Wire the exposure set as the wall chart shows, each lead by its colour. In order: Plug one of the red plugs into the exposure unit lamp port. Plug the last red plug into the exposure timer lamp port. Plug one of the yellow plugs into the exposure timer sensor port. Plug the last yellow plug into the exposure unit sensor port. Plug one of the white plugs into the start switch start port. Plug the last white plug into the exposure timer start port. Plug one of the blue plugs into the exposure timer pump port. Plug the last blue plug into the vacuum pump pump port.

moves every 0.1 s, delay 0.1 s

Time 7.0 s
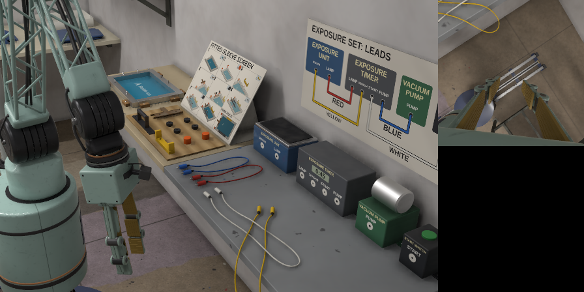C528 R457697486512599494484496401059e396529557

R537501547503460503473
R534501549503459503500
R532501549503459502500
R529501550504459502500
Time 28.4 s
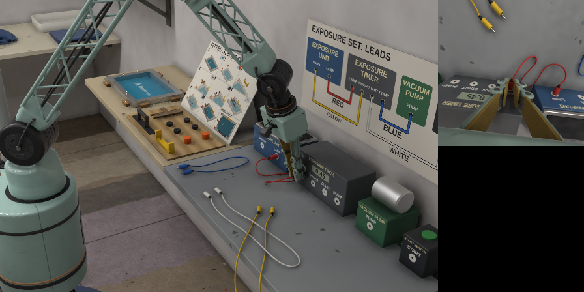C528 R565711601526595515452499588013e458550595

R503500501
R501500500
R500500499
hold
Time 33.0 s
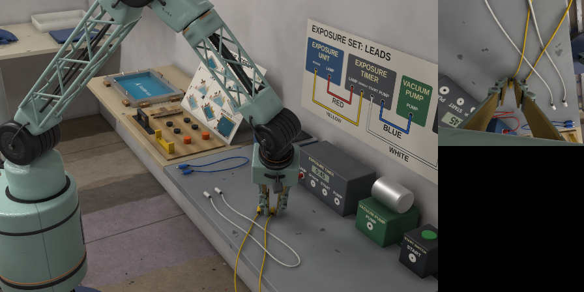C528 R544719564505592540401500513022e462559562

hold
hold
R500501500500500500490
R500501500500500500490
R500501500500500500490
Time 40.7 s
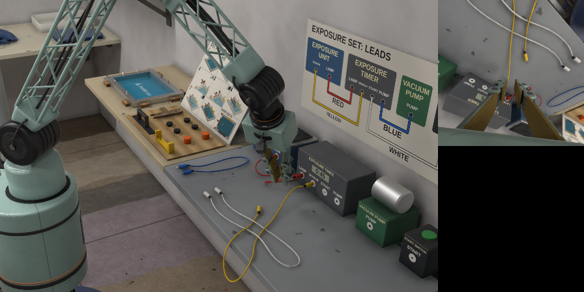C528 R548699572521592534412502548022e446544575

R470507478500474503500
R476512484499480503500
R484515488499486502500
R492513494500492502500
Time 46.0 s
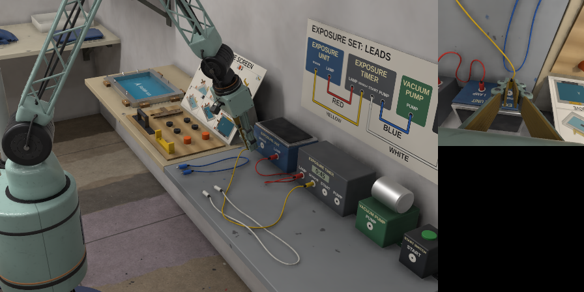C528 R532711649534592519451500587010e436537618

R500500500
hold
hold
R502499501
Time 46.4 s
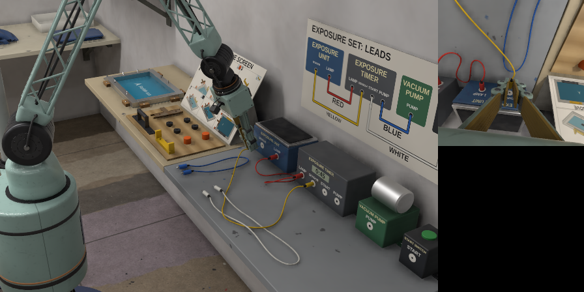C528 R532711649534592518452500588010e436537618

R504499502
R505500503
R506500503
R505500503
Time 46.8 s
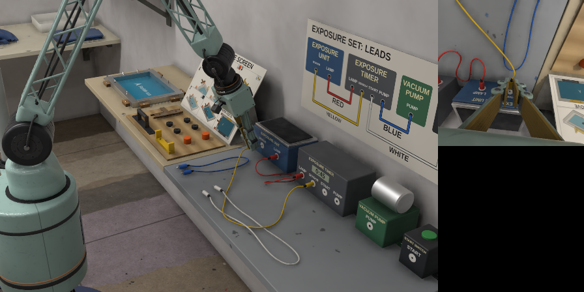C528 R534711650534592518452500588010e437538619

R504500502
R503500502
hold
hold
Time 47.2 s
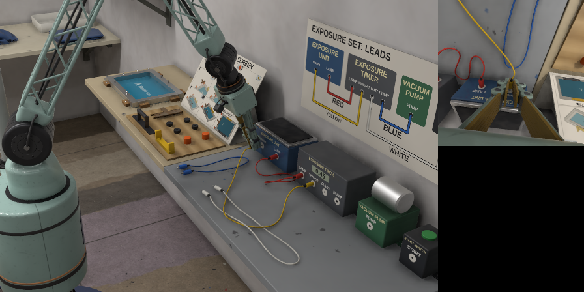C528 R535711651533592518452500588010e438538619

hold
R505499502
R509499504
R511500505
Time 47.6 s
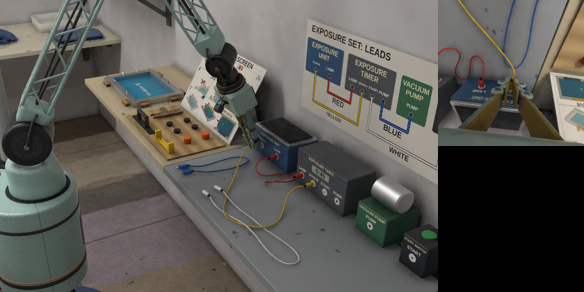C528 R535710651533592518452500588010e438538619

R510500505
R509499505
hold
hold
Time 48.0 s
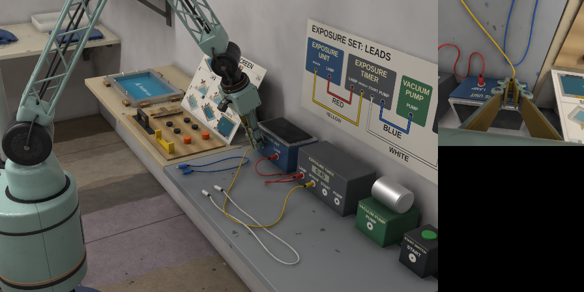C528 R538711652532593518452500588010e440539620

R503499502
R501500500
R500500500
R499500499
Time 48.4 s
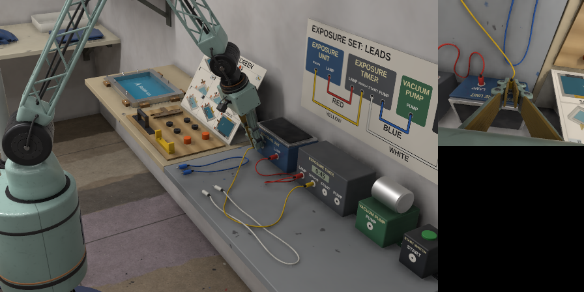C528 R538711652534592518452500588010e439539620

R499500499
hold
hold
R499500499499500501511
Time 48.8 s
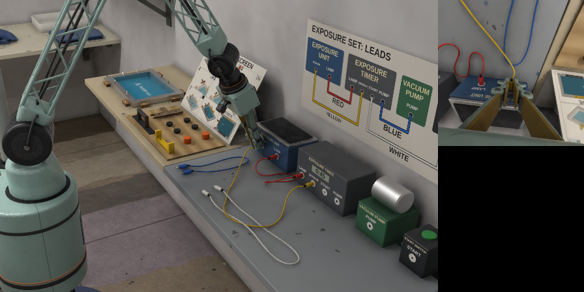C528 R537711652535592519452500588010e439539620

hold
hold
hold
hold
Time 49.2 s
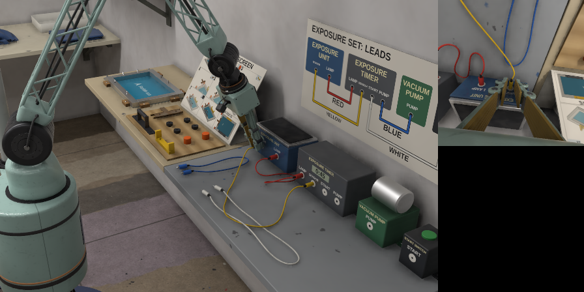C528 R537711652534592518452500588022e439539620

hold
R499497500
R498492499
R496485497500499500500
R494480495500498500500
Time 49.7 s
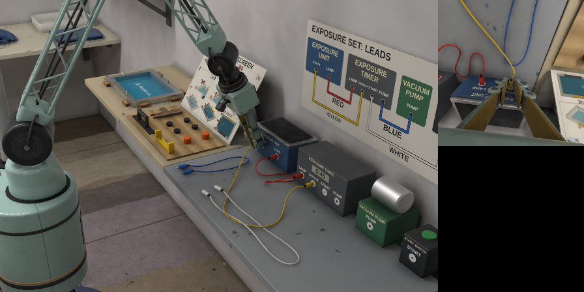C528 R537709651534592518452500588022e437538620

R491480490500494500500
R490484485501489500500
R490488481501484500500
R490491478501481500500
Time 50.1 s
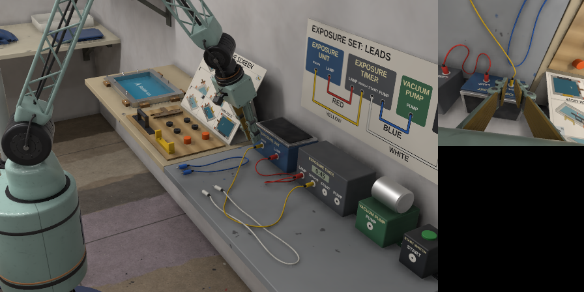C528 R533701647533592521444501583022e430534615

R489494477500479501500
R489497476500478501500
R488498472500474501500
R487500467501469501500
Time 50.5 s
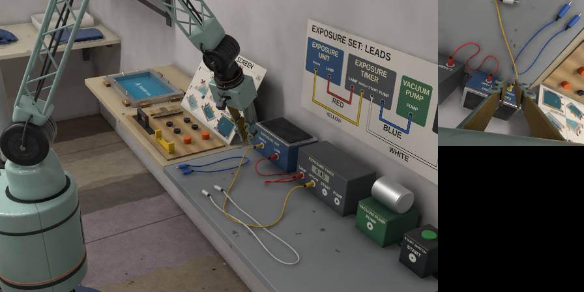C528 R528698638525592531422501563022e428533607

R486501463501465501500
R485502462501463501500
R484502461500462501500
R484502460500462501500
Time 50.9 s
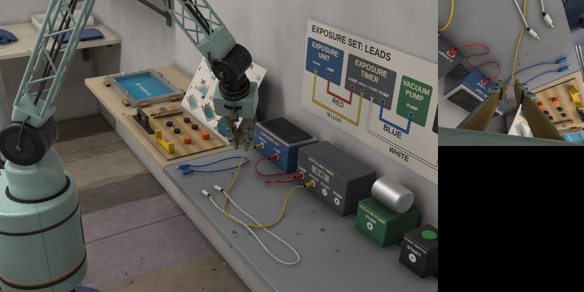C528 R522698623508591540402501518022e434536596

R484502461500462502500
R485503463499462502500
R486505466499464502500
R487506469498468502500
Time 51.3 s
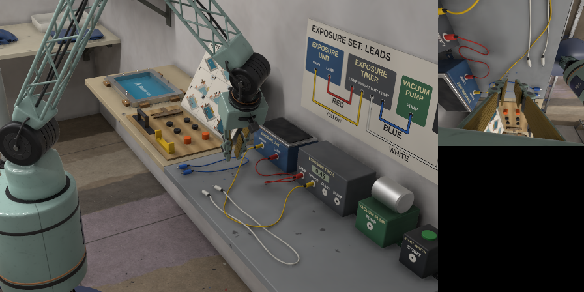C528 R516698607487591540407502463022e442540588

R489509474498474502500
R491511481498479502500
R494513487498485502500
R497512494498492502500
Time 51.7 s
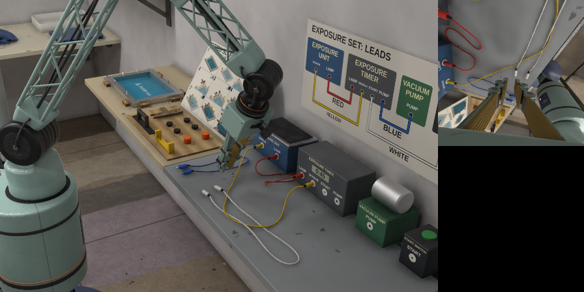C528 R510701596472591532428502430022e449545586

R499508497
R500505499
R500501500
hold
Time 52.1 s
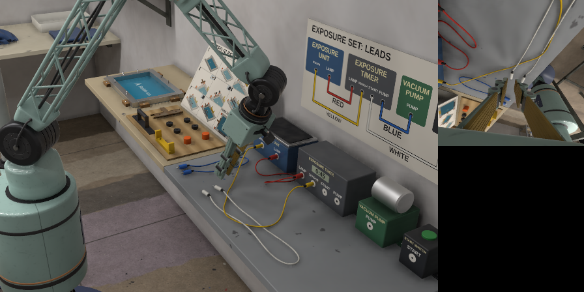C528 R510705594468590528434500425022e453547586

hold
R498506501
R496513502
R495521502
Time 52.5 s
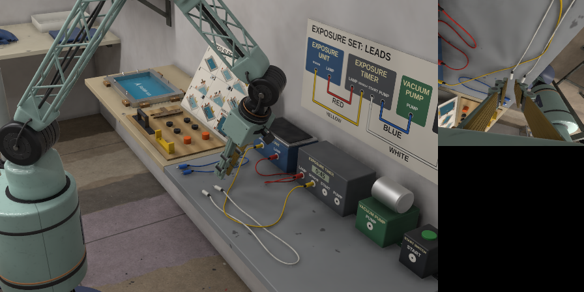C528 R509705594468591528433499425022e453547586

R495525503500501499500
R496524502
R498519501
R499513500
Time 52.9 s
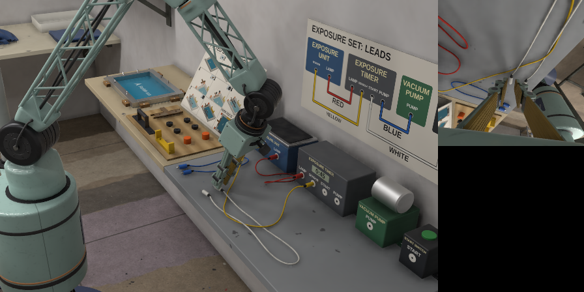C528 R507715595468591528433500426022e457550585

R500508500
hold
R500501500
hold
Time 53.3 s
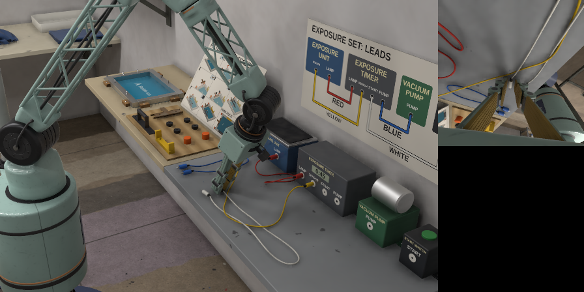C528 R507719595469591528433500426022e459552585

hold
R500501500500500500490
R500501500500500500490
R500501500500500500490
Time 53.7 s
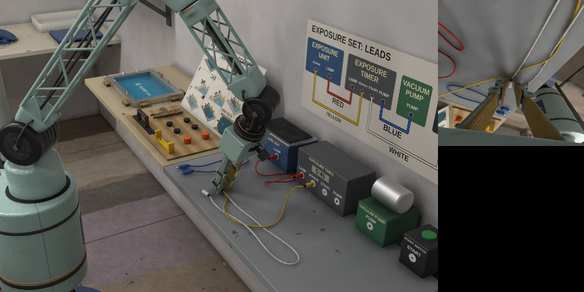C528 R507719595469591528433500426020e459552585

R500501500500500500486
hold
hold
R500497500
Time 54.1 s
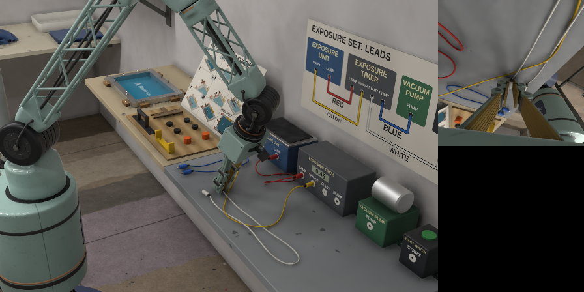C528 R507719595469591528433500426010e459552585

R500492500
R501484499
R503477497500501500500
R509474490500505501500
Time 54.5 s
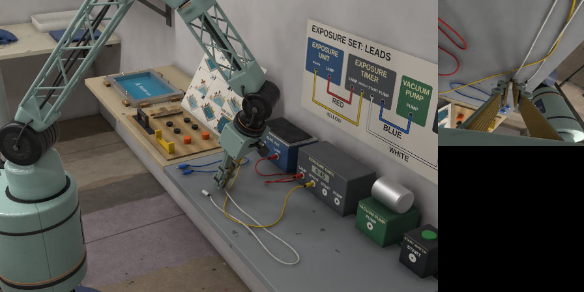C528 R508714595470591528433500426010e457550585

R519476481501510501500
R530481471501516501500
R538486462501520501500
R543491458501523500500
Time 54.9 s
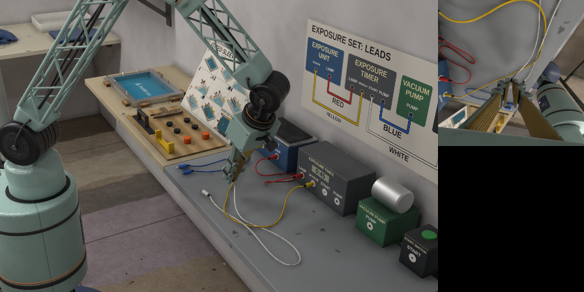C528 R517705586474591533421499439010e453548581

R545495455500524499500
R546497455500524499500
R546500455499525498500
R546501456499525498500
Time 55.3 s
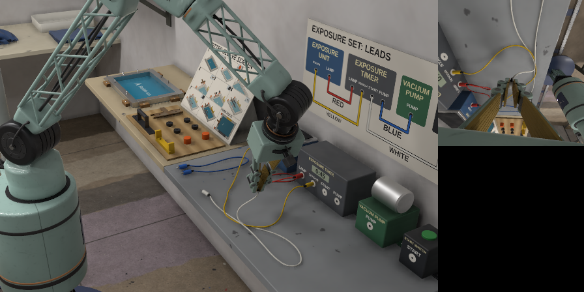C528 R536702566485590541405498469010e458555567

R545501456499525498500
R546501455499525498500
R547501455499526497500
R547501455499526497500
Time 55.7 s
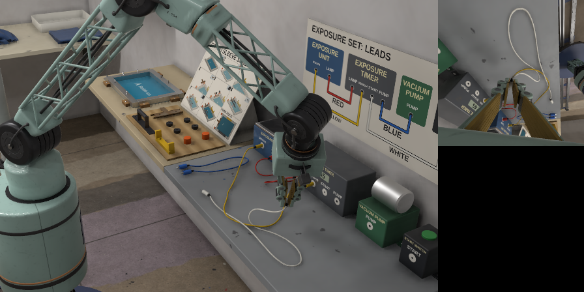C528 R554702548500590543400498504010e463563556

R546501456499526497500
R546502456499526498500
R547501457498526497500
R548502457498526497500
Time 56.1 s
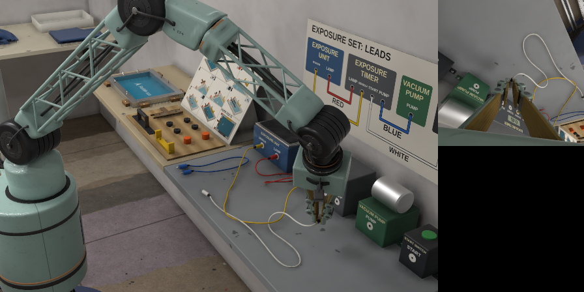C528 R571702531513591540407497536010e468571546

R547501456498526497500
R547503457499525497500
R547503459499525497500
R543505464498523497500
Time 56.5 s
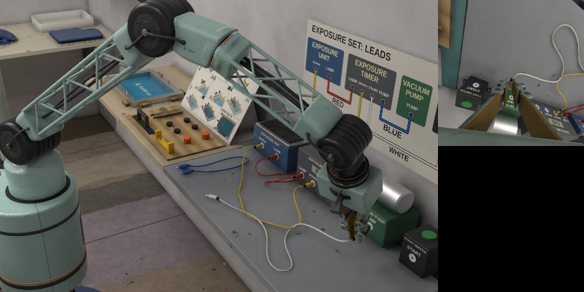C528 R593702510527591532428497569010e474581539

R538506470498519497500
R532507477498516497500
R525509483498512498500
R519511491498508498500
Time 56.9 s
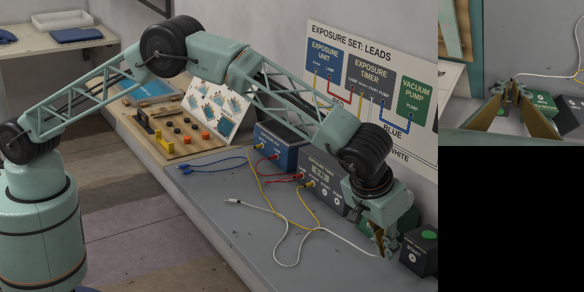C528 R607705498534591523448498585010e480591535

R515514499499504498500
R511514505
R509508506
R506502504
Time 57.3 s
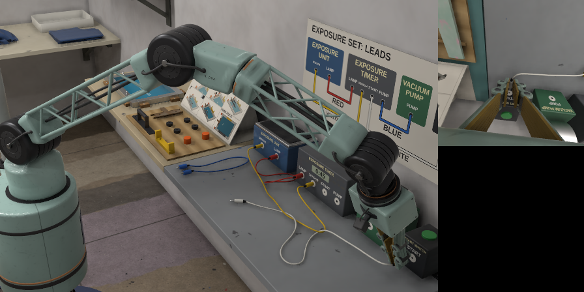C528 R613710498536591520452500588010e484597535

R503501501
hold
hold
hold
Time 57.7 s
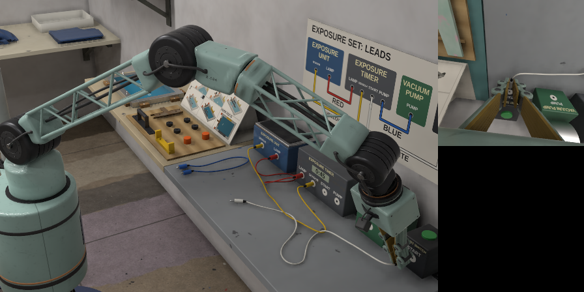C528 R614710499537591520452500588010e485597536

hold
R503501502
R505501503
R506501503
R505500503
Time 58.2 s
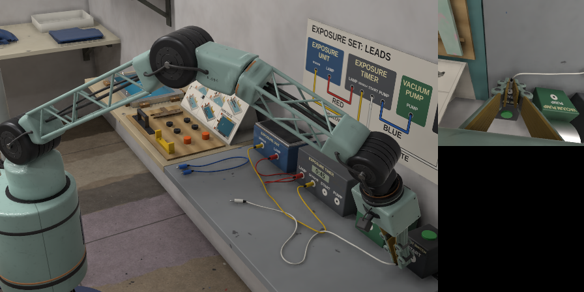C528 R615710499537591520452500588010e485598536

R504500503
R504500502
hold
R502499501
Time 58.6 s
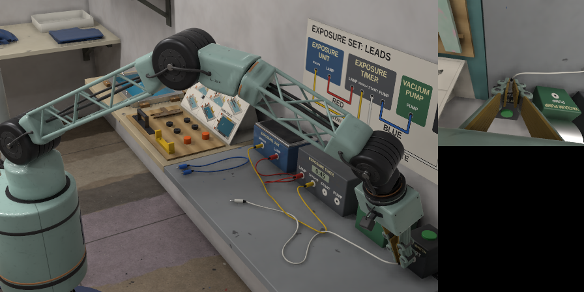C528 R617711500537591520452500588010e487599536

hold
hold
R505500503
R509500505
R510500506
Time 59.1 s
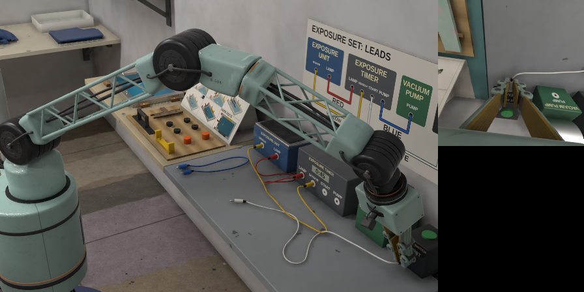C528 R618711501536591520452500588010e487600536

R510500505
R509500505
hold
hold
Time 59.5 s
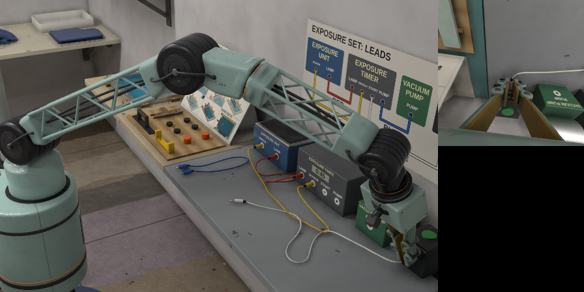C528 R620710501535592520452500588010e489602537

R503500502
R501500500
R500500500
R499500500
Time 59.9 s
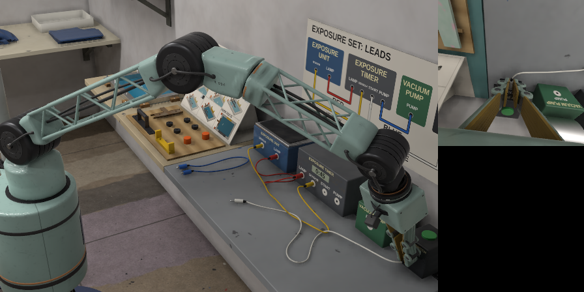C528 R620710501536591520452500588010e488602537

hold
hold
R499500500500500500511
R499500500
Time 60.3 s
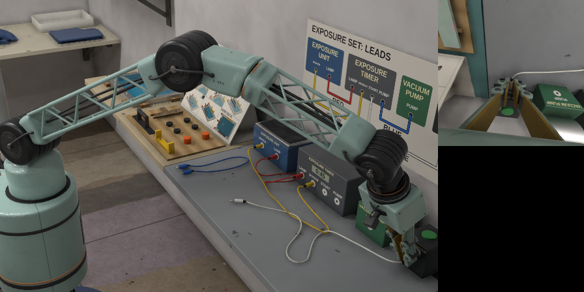C528 R620710502537591520452500588010e488601537

hold
hold
hold
hold
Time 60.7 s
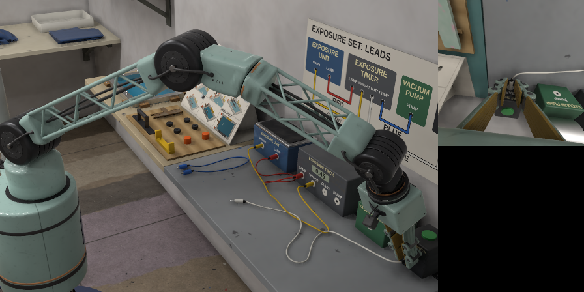C528 R619710501537591520452500588022e487600537

R499497500
R498492499
R495485499
R492481499500500501500
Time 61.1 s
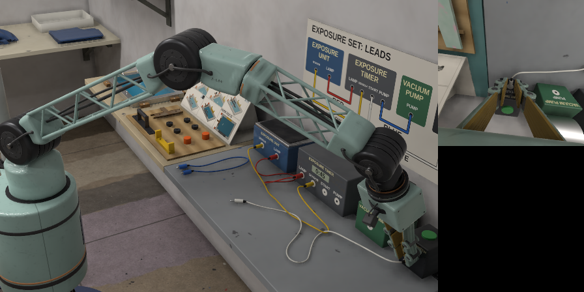C528 R619708501537591520452500588022e487600537

R484479506499502503500
R474482516497504505500
R464485527496506508500
R457489535495508511500
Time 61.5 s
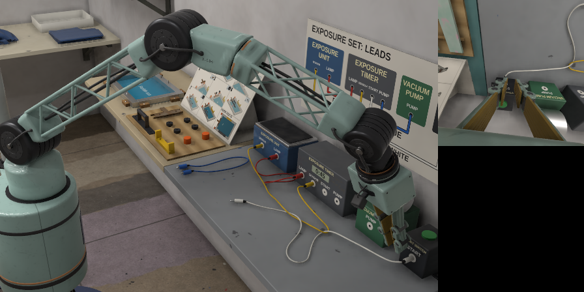C528 R610700505535592516456501590022e482590541

R453494540495509513500
R451495543495509514500
R451498542495509516500
R452499543496509516500
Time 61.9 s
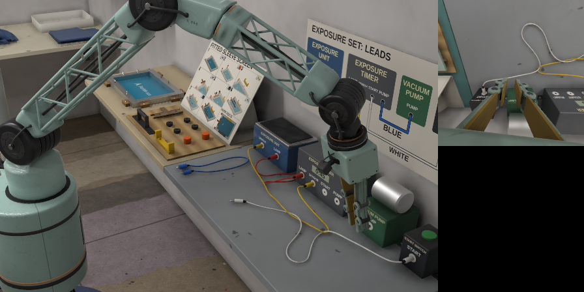C528 R591698522522597506469501595022e472571556

R452500543497510517500
R452500543497510517500
R453501543498509517500
R451501543499509517500
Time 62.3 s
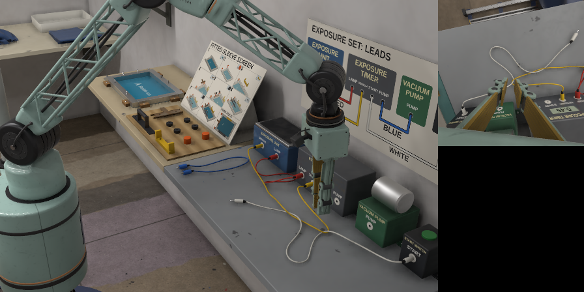C528 R570698541504600500483501599022e467561570

R452501542499510516500
R452501543499510516500
R452502542500510517500
R453503541501510517500
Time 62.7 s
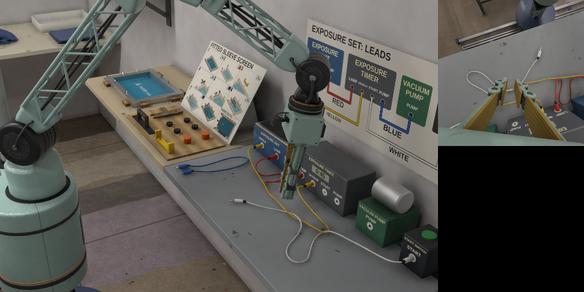C528 R550698559485599498497502600022e463556580

R456505538502509515500
R460506534503508514500
R468509527503507512500
R476511521502505510500
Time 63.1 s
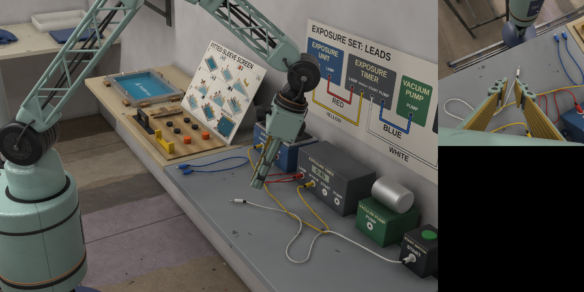C528 R532700574468595502509501600022e463554587

R484511514502503507500
R492511508502502504500
R497508503
hold
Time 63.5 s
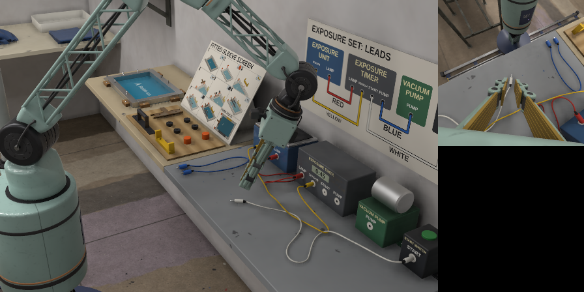C528 R527705579461592505514500599022e465556588

hold
hold
hold
R498506500
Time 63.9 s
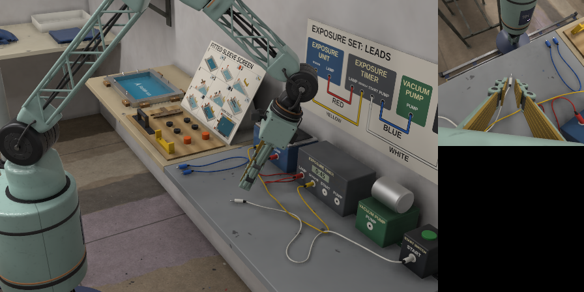C528 R527705579461592506514500599022e466557588

R496512500500499500500
R495520501500498500500
R494524501500498500500
R495525501
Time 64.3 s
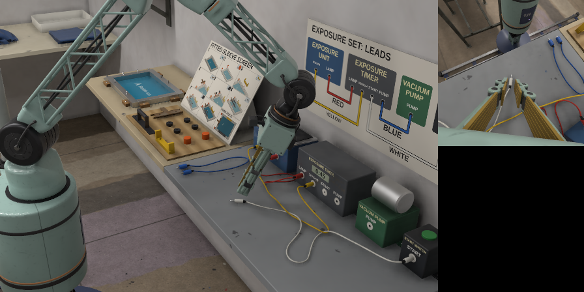C528 R525711580460592505512500599022e468558588

R498519500500499500500
R500512500
R500508500
hold
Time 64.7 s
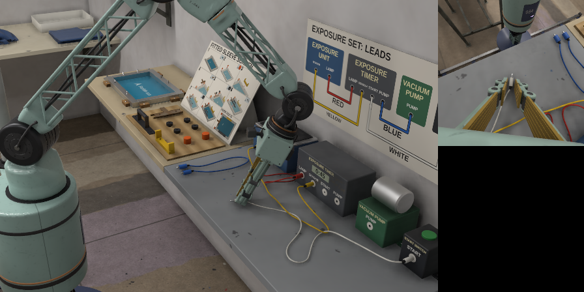C528 R524719580460591505511500599022e472562587

hold
R500502500500500500490
R500502500500500500490
R500501500500500500490
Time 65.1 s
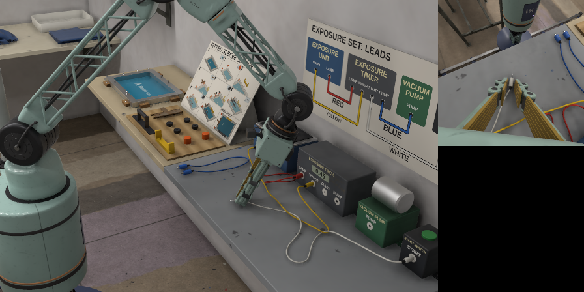C528 R524719580460591504511500599022e472562587

hold
R500501500500500500494
R500501500500500500494
R500501500500500500494
